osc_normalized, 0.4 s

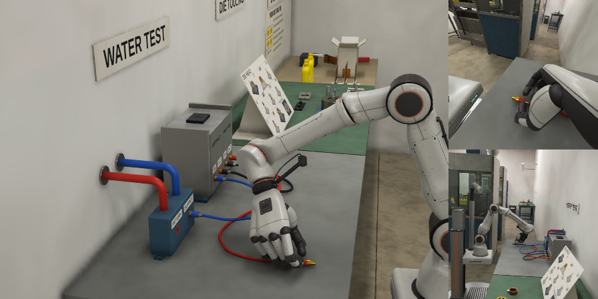R 428 74 11, -49 4 -87, 8 100 0, 9, tips 24 45 154, 25 90 156, 9 62 104, -15 57 93, -31 56 84. Base. Camera 404 1317 777, 16 -92 -35, -99 -16 -2

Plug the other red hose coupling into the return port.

[0.002, 0.002, -0.064, 0.000, 0.000, 0.000, 0.99, 0.000, 0.004, 0.013, 0.003, -0.022, 0.016, 0.000, -0.001, 0.015, -0.001, -0.003, 0.016, 0.002, 0.000, 0.010, 0.000, 0.000, 0.000]
